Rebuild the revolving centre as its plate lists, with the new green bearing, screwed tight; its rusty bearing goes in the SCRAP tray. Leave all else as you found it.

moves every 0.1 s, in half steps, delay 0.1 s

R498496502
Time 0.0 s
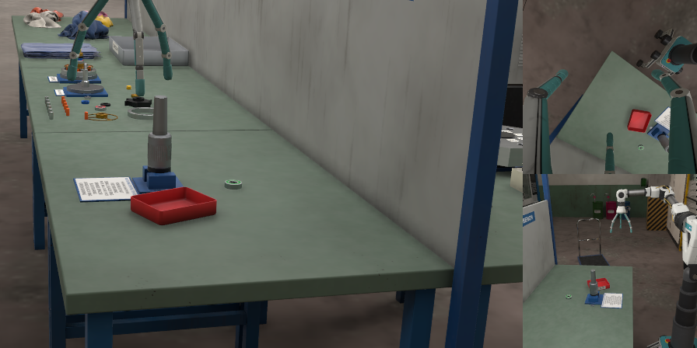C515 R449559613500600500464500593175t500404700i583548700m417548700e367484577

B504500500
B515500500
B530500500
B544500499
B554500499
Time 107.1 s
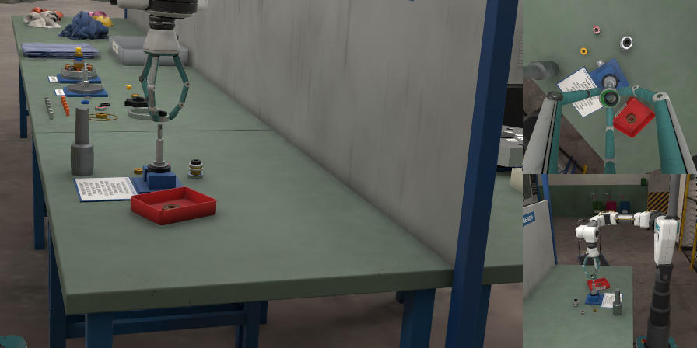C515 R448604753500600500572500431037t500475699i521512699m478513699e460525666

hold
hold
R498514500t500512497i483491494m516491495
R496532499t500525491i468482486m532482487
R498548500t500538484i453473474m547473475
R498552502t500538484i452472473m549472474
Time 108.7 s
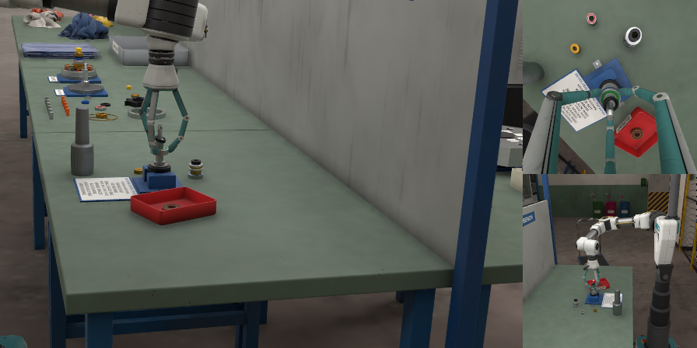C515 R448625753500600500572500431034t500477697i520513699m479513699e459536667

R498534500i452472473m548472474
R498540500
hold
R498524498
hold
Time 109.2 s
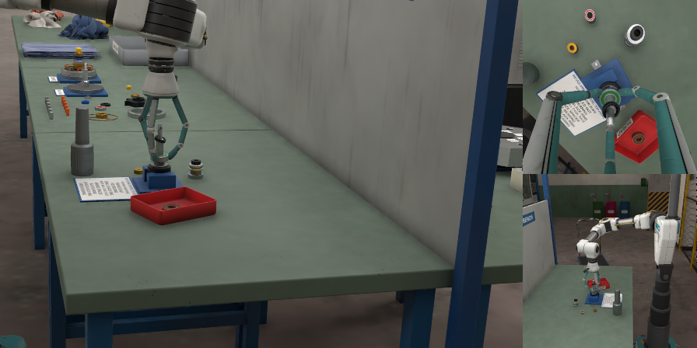C515 R448629754500600500572500431034t500477697i520513698m479513698e459538668

hold
hold
R498504500
R498496500
R498496500
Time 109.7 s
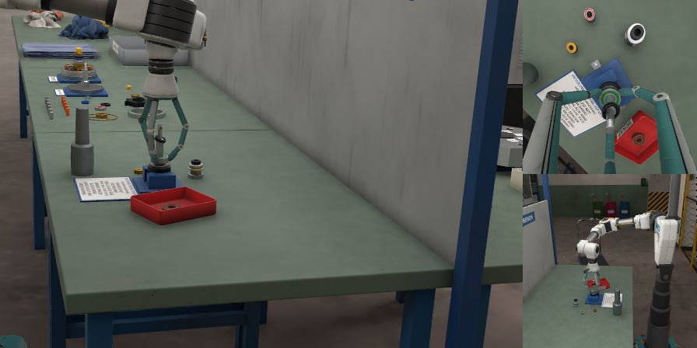C515 R448629754500600500572500431034t500477697i520513698m479513698e459538667

R498496500
hold
hold
Rt500519494i474485489m526485490
Rt500501500i500500501m500500501
R498496500500502500500t500499500i501500500m499500500
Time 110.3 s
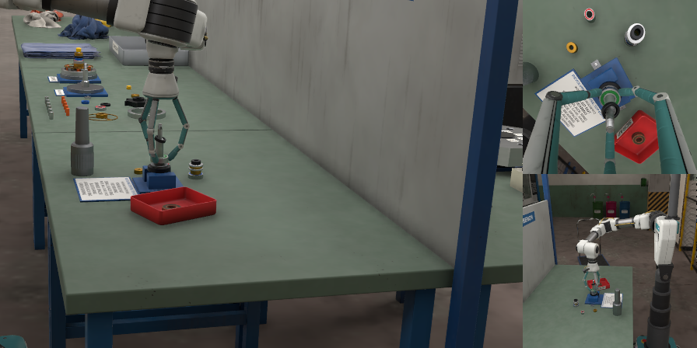C515 R448629753500600500572500431035t500476698i520513698m478513699e459538667

Rt500499500i501501500m499501500
R498496500500504500500t500499499i501501499m499501499
Rt500499500i501501500m498501500
R496486501t500499500i501501500
R496478501
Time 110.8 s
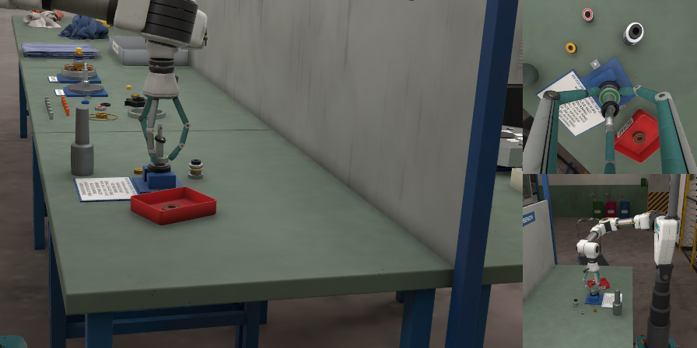C515 R448629753500600500571500430042t500473698i523514699m476514699e459538667

R496472501
R496474501t500499500i503501500m499501500
R498480502t500498501m498501500
Rt500497501
hold
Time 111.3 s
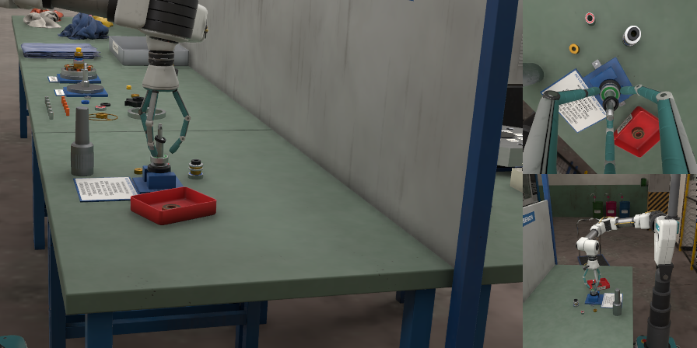C515 R448624753500600500571500429047t500471698i526515699m474515699e459536667

Ri501500501
Rt500499501
hold
Rt500504500i496497500m504498500
Rt500510500i491495500m509495500
Rt500512500i489494500m510494500
Rt500501500i497499500m501499500
Rt500506498i492495497m507496498
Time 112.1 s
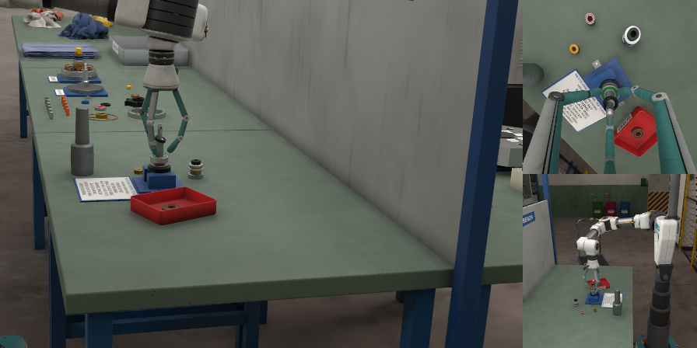C515 R448624753500600500571500430030t500478700i519511700m481511699e459536667

Rt500504500i497498500m503498500
Rt500504499i496498499m503498499
Rt500506499i492496498m507496498
Rt500500501i500500501m500500501
Rt500502500i496498499m503498500
R496494501t500503499i495497498m504498499
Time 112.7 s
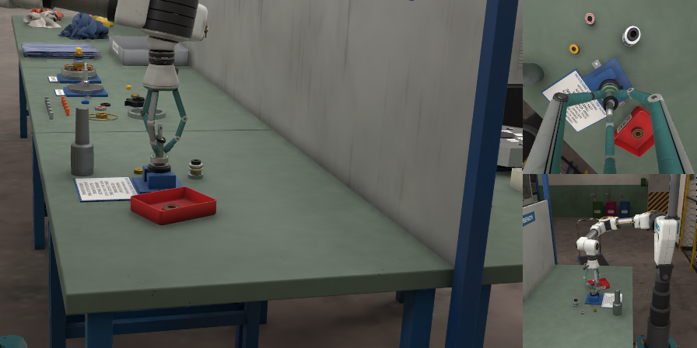C515 R448624753500600500571500430017t500484699i513507699m487507699e459536667

R496486501t500499501i502501501m498501501
R496480501t500497501i503502501
R498478502i503502501m497502501
R498482500t500499500i501501500m499501500
R498486500
R498486500i500499500
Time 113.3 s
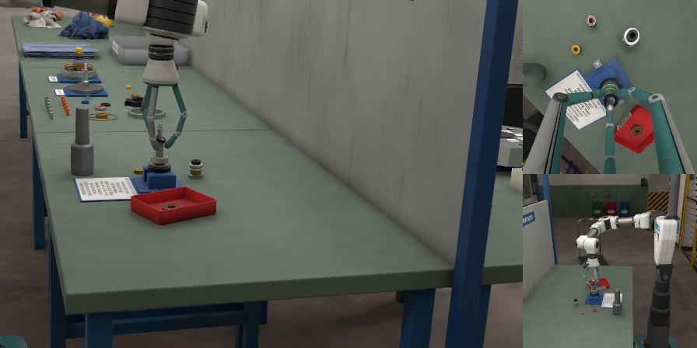C515 R448621753500600500571500430022t500483700i515509700m485509699e460534667

R498488502
R498490502
hold
hold
hold
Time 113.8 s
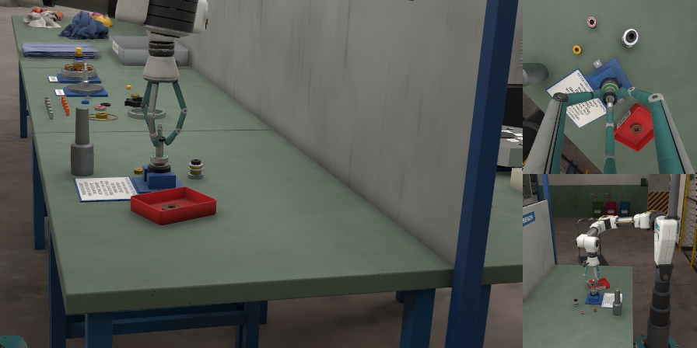C515 R448619753500600500571500430022t500483700i515509700m485509699e460533666

R498502502e500496498
R498508502
R498512502
R498514502
R498518502
R496520499
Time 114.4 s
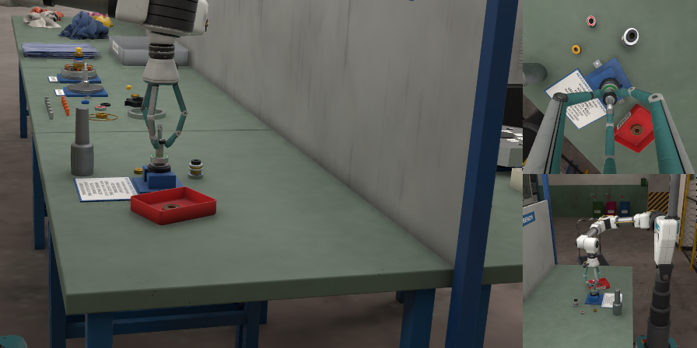C515 R448621753500600500571500429022t500483700i515508700m485509699e460533667

R496522499
R496520499
R498514502
R498508502
hold
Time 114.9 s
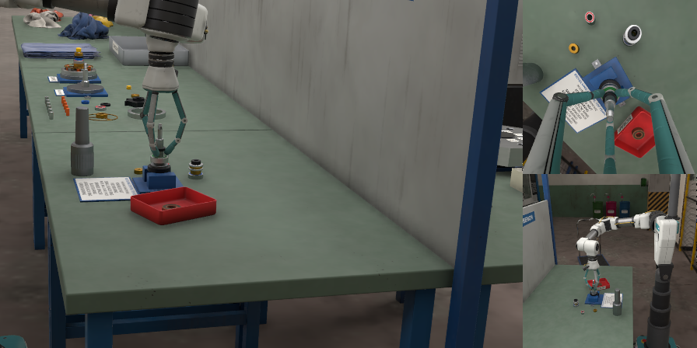C515 R448626753500600500571500430022t500483700i515508700m485509699e459536667

hold
hold
Rt500494500i505503500m495503500
Rt500486500i509506500m490505500
Rt500481500i513508500m488507500
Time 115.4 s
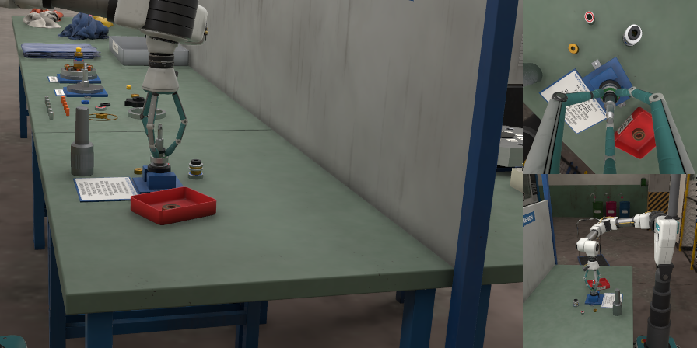C515 R448626753500600500571500430029t500479700i518510700m482511699e459536667

Rt500490500m491505500
Rt500498500
Rt500502500
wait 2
R498476502
R498452502
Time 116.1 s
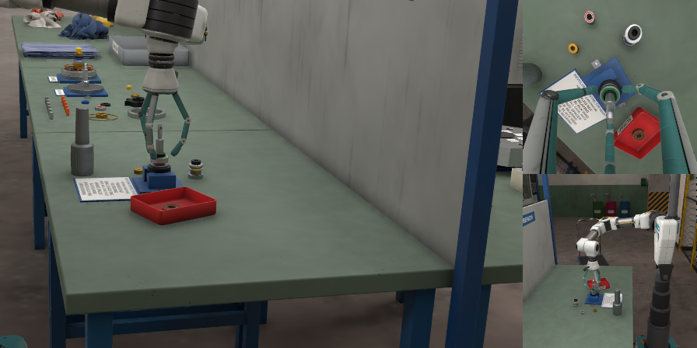C515 R448626753500600500571500430054t500466700i529517700m471517699e459536667

R498418502
R497396504
R508388515
R521396534
R545428564
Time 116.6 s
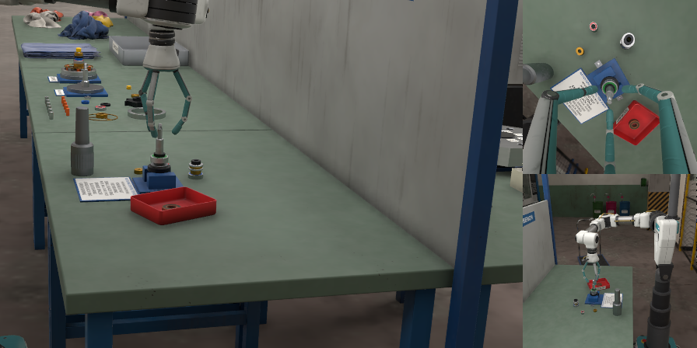C515 R449611754500600500571500430054t500466700i529517700m471517699e460528666

R563466589
R573506602
R573536602
R563570589
R550598568
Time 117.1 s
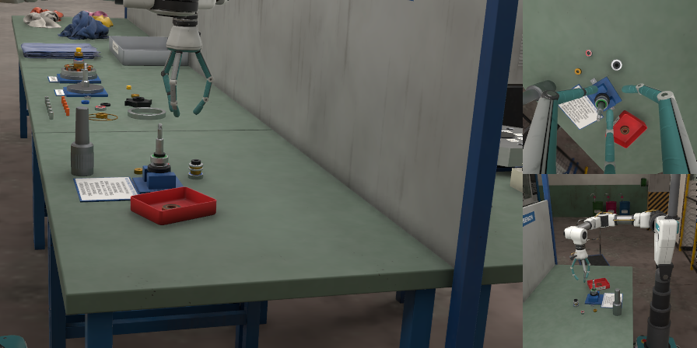C515 R461604770499600499571500430054t500466700i529517700m471517699e459526682

R532614543
R517618523
R505596509
R500570502
R498538502
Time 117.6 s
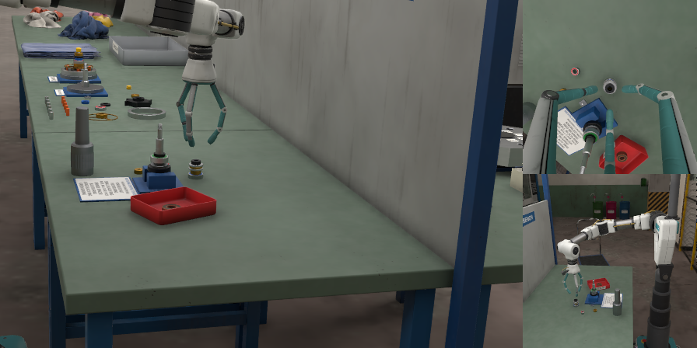C515 R468626780499600499571500430054t500466700i529517700m471517699e456537693

R496520501
hold
hold
hold
R498518502
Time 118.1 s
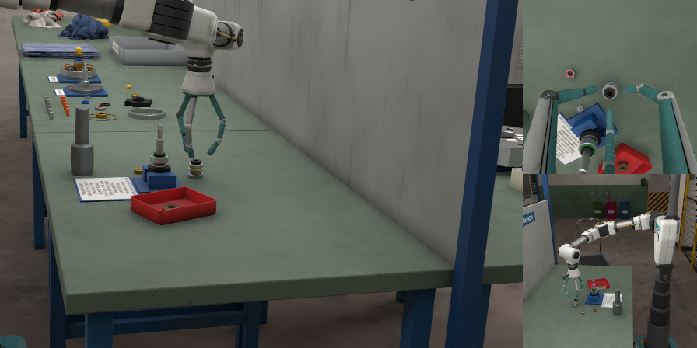C515 R468631780500600500571500430054t500466700i529517700m471517699e455540694

R495540503
R495562503
R495568503
R498560502
R498544500
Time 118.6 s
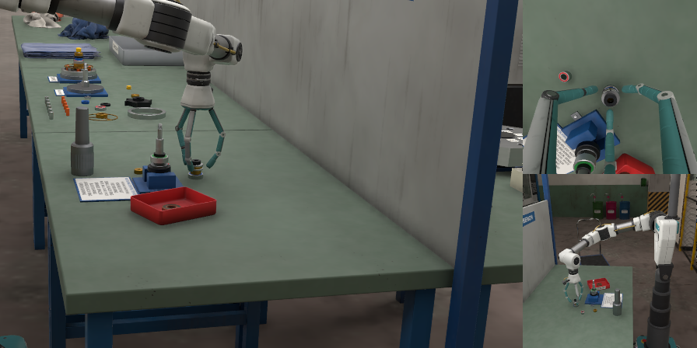C515 R468641780500600500571500430054t500466700i529517700m471517699e454545695

R498524500
hold
R498502502
hold
R498498502
hold
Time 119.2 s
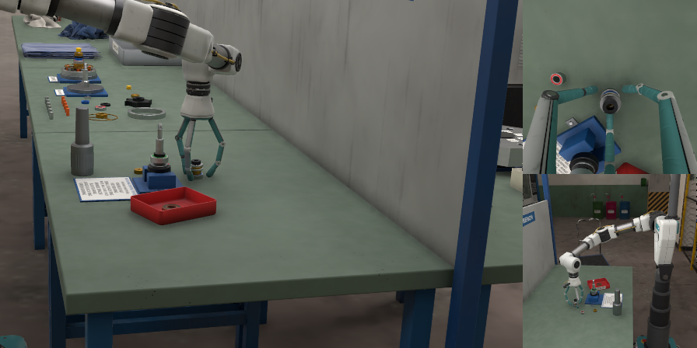C515 R468646780500600500571500430054t500466700i529517700m471517699e453548696

Rt500506500i495497500m505497500
Rt500511500i490494500m510495500
Rt500511500i490494500m510494500
Rt500505499i494497499m505497499
Rt500506498i490495497m510495497
Rt500509497i487493495m513493495
hold
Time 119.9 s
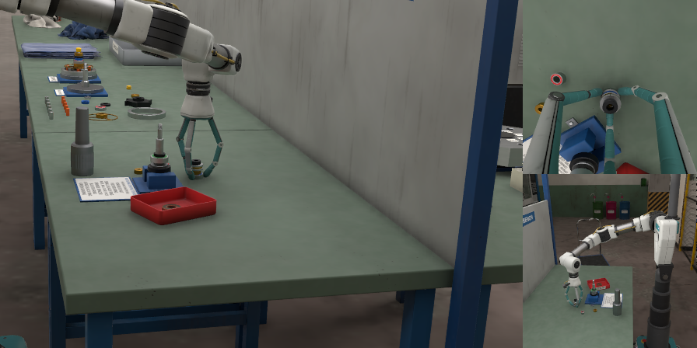C515 R468646780500600500571500430035t500477699i521512700m479512699e453548696

hold
R498488502
R498472502t500507498
R498448502
R498426500
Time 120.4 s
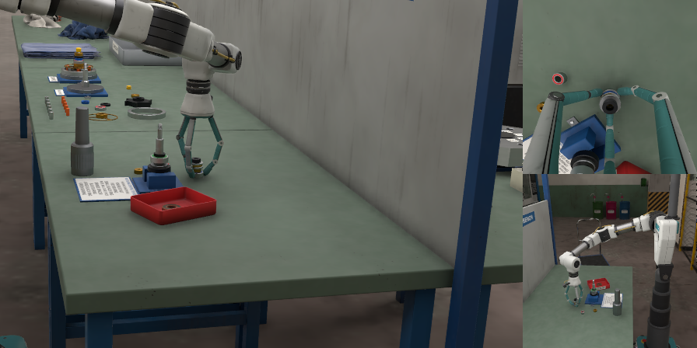C515 R468644780500600500571500430034t500477699i521511699m479512699e453547696

R496402499
R498382500
R496370499
R494364499
R489372492
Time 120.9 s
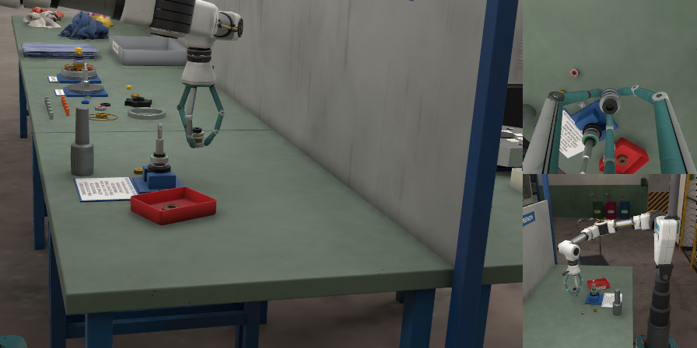C515 R468623780500600500571500429034t500477699i521511699m479512699e456537693

R483390481i488495497
R473412465
R461432452
R449452436e512470433
R437468420
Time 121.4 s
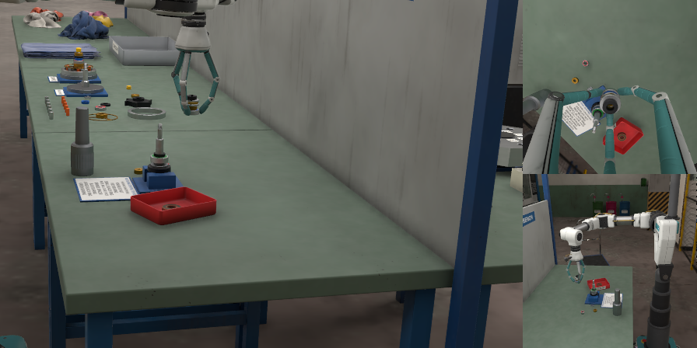C515 R464603774501600500571500430034t500478699i521511699m479512699e459526686

R432482413
R434490415
R444500429
R456508445
R467514463i487495496
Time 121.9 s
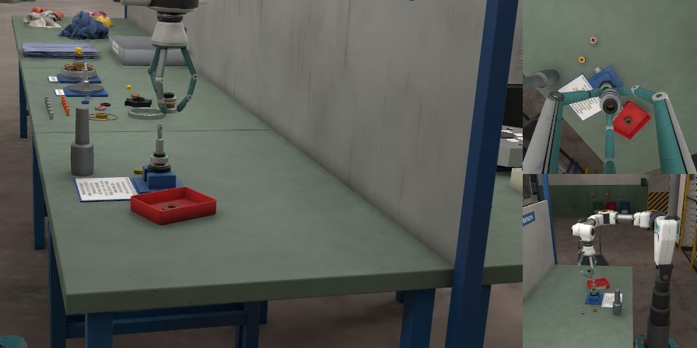C515 R451600757501600501571500430034t500478699i521511699m479512699e460523670

R479520479
R487518490
R494512497
R496504499
hold
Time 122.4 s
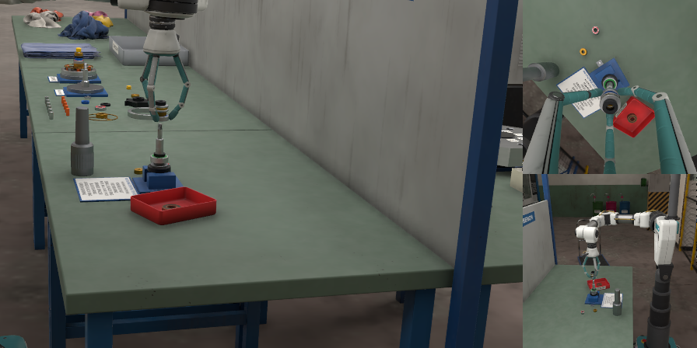C515 R448604753500600500571500430034t500478699i521512699m479512699e460525666

hold
R498498502
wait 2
R498514502t500516495i477489491m523488492
R496530501t500528489i463481482m537480483
R496546501t500531488i458478479m543477479
R496550501t500530488i458478479m544476478
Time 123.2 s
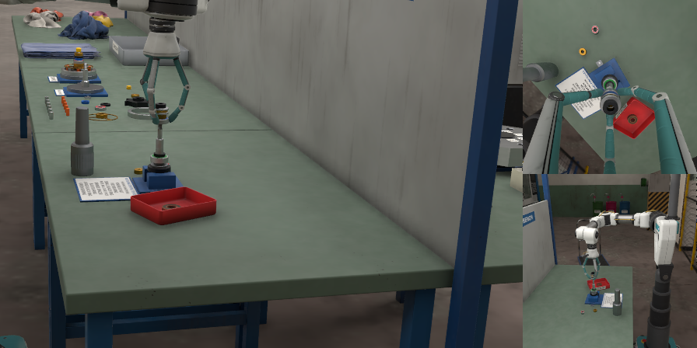C515 R448607753500600500571500430032t500479698i520511699m479512699e460526666

R496542501i457478479
R498532502t500528489
R498524502
R498522502
R496524501
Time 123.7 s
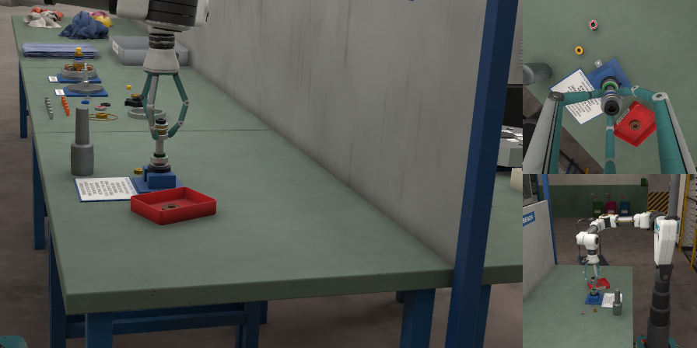C515 R448615753500600500571500430031t500481697i520511699m479513699e460531666

R496528499
R498530498t500528490i456480479
R498528498
R498526498
R498526498
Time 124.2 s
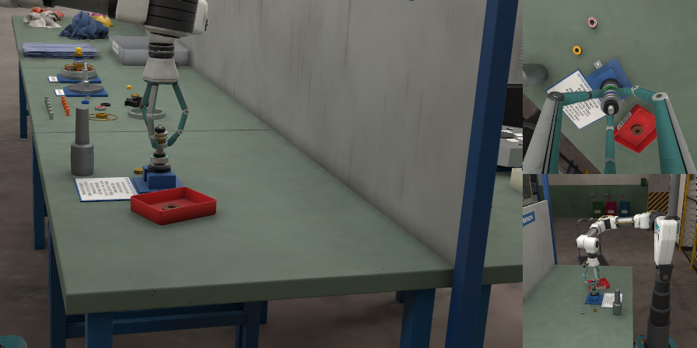C515 R448621754500600500571500430031t500480697i520511698m479512699e460534667

R498530498
R498530498
R498522498
hold
hold
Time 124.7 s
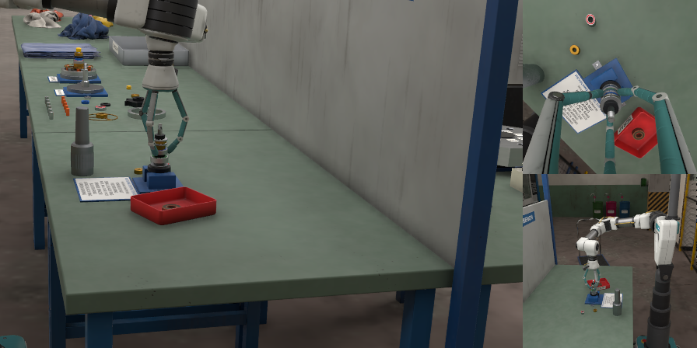C515 R448625754500600500571500430031t500481697i519511698m479512699e459536667

R498504498
R498500498i456481479m544477478
R498498498
hold
hold
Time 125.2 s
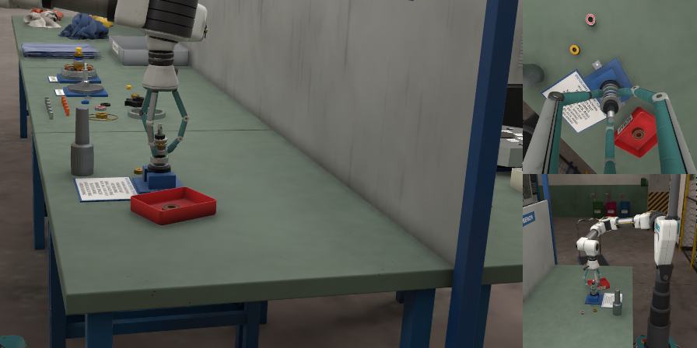C515 R448625754500600500571500430031t500480697i519512698m479512699e459536667

R498498500
Rt500527490m545477477
hold
hold
R498498502
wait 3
R498500498t500519494i467486487m533484487
R498500498500502500500t500506498i490496497m510495497
Rt500499500i501500500m499500500
R498500498500504500500t500499500i501501500m499501500
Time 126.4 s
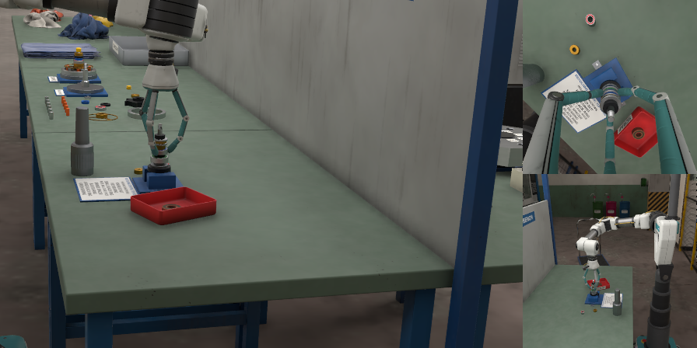C515 R448624754500600500571500429033t500479697i520512699m479513699e459536667

Rt500499500i501501500m499501500
R496494499500504500500t500499500i501502500m498501500
R496474499t500496500i504503500m496502500
R498450502500500500500t500493501
R498416502
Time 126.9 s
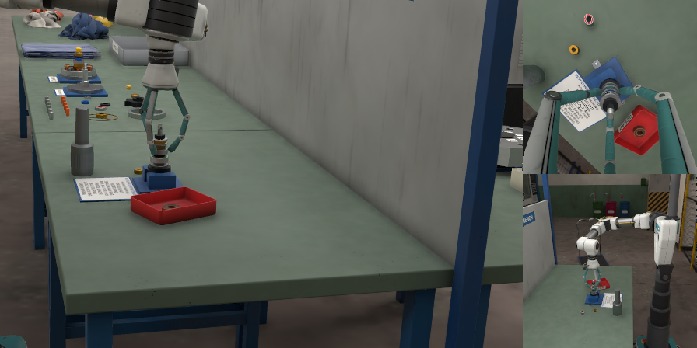C515 R448623753500600500569500428043t500474698i525515699m475515699e459536667

R497396508t500497501i502501500
R497392530t500499501i501500501
R495408560
R495440598
R495470625
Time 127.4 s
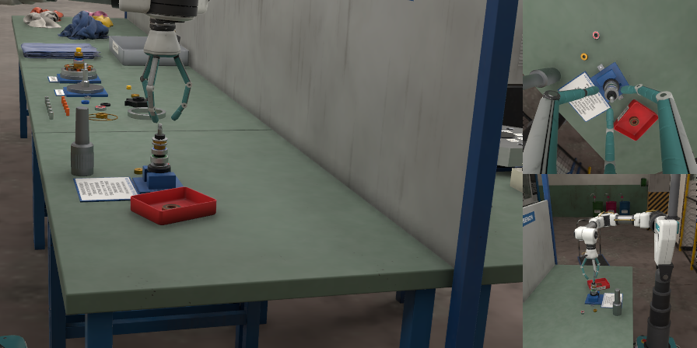C515 R448604759500600500569500428049t500469699i527516700m474515699e460527670

R495498641500498500500
R494516643
R494544631
R495572613
R496604580
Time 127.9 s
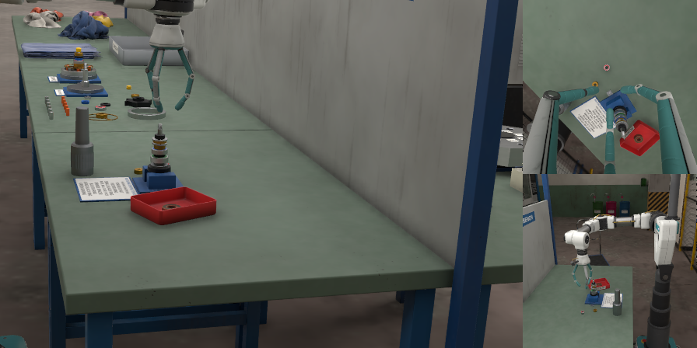C515 R447606787499600499570500429049t500469699i527515700m474515699e456527696

R496624552
R496632526502498498500
R498626510
R498600502
R498572500
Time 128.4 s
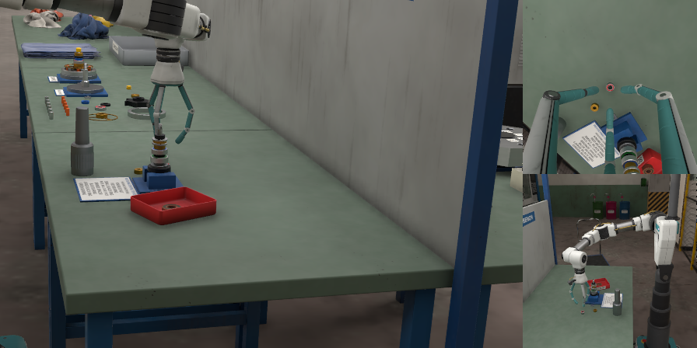C515 R447631796499600500571500429049t500469699i527515700m474515699e450540708

R498542502
R498520502
hold
hold
hold
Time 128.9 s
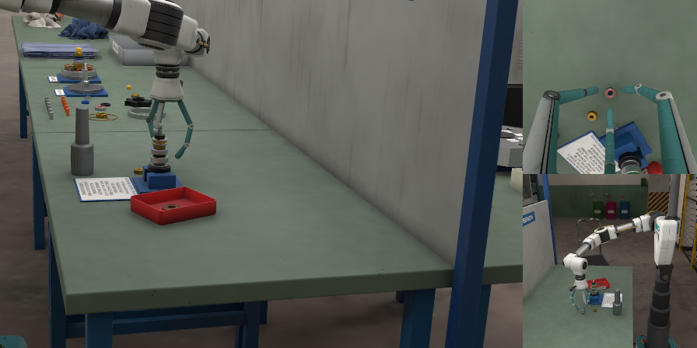C515 R447639796500600500571500429049t500469699i527515700m474515699e449545709

R498508500t500503500i497498500m501499501
R498518502t500505500i495497500m503498501
R498524502t500505500m504498500
R498526502t500502500i497498499
R498524502t500506499i491495498m509495498
R498524502t500501500i499500500m501499500
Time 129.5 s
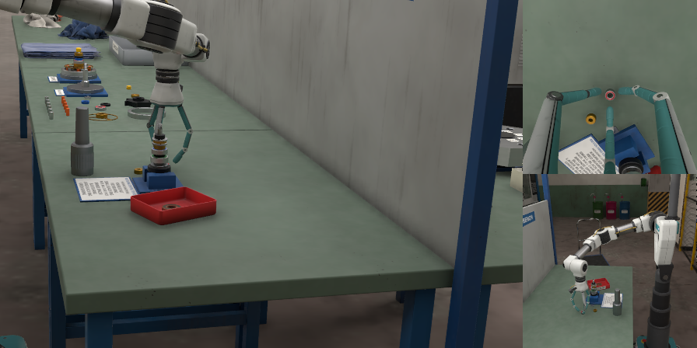C515 R447642796500600500571500429039t500474699i522513700m477513699e448547709

R498516502i502501501
hold
Rt500499500i502501500
hold
hold
hold
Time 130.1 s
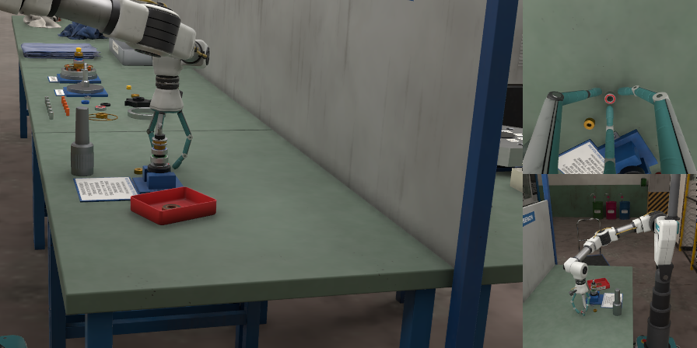C515 R447646796500600500571500429037t500475699i521512700m478512699e447549710

Rt500505500i495497500m505498500
Rt500511500i490495500m509495500
Rt500511500i490494500m510494500
Rt500503499i496498499m504497499
Rt500505498i492495497m509495497
Rt500508497i488493495m512494495
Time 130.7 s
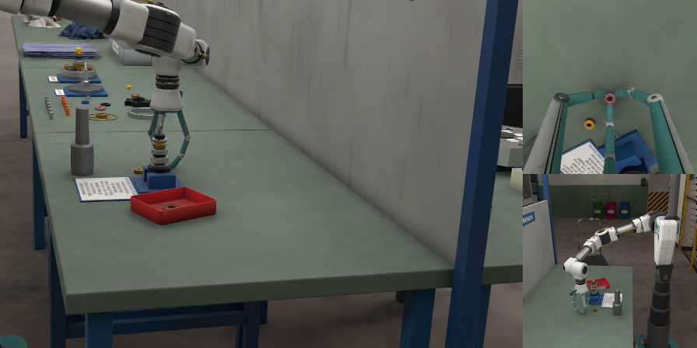C515 R447646796500600500571500429019t500484699i514508699m486508699e447549710

Ri489494496
hold
R498488500
R498472500
R498444502m510494496
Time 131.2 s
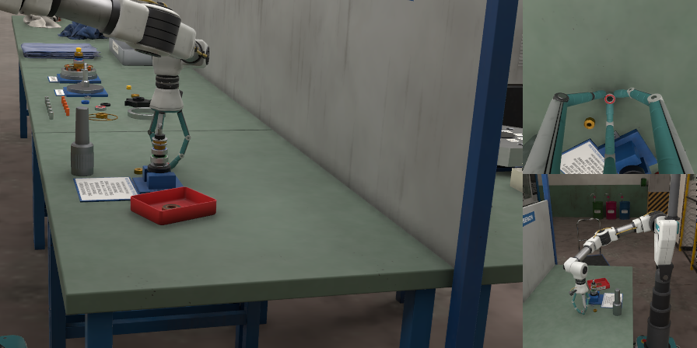C515 R447645796500600500571500429017t500485699i513507699m487507699e447549710

R498416502
R498392502
R498376500
R499370496
R498368490
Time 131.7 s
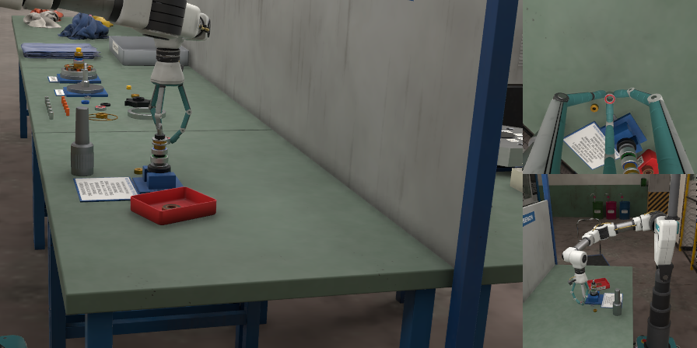C515 R448626796500600501571500429017t500485699i513508699m487507699e451540708

R499374469
R499388443
R499412415
R498440392
R498464378i490493496m510495496
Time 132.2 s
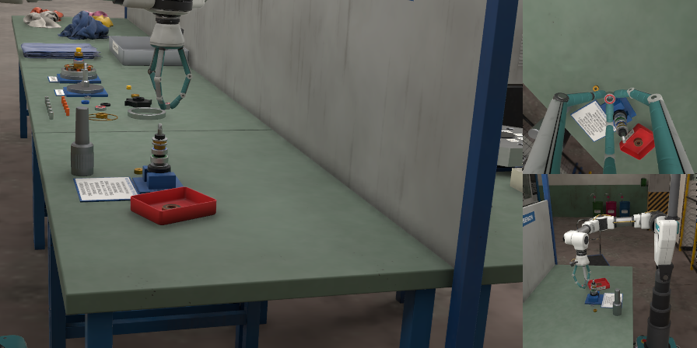C515 R448603786500600501571500429017t500485699i513508699m487507699e456527699

R500482370
R499494372
R498502378
R497512402
R498522437
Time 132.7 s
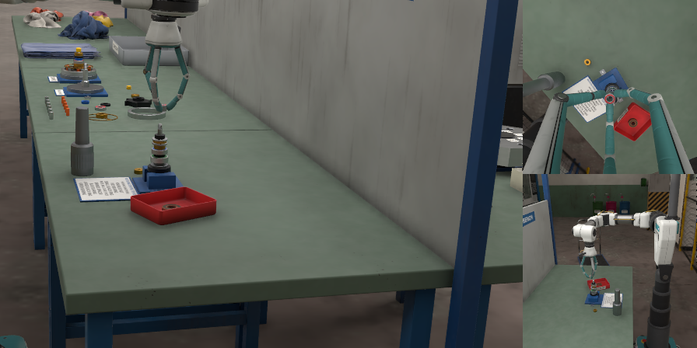C515 R448600759500600501571501429017t500485699i513507699m487507699e460525673

R497524469
R497518491
hold
R498502502498500500500
hold
